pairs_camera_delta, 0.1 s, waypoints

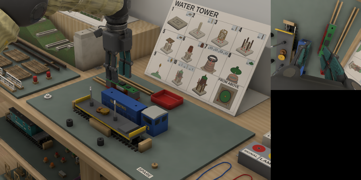R -54 -54 1450, 1 89 47, 75 -32 59, 41. Camera 734, -1 -89 -46

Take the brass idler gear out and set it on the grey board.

position x=-18 y=+15 z=-73 rotation rx=+0.0 ry=-0.3 rz=-0.1
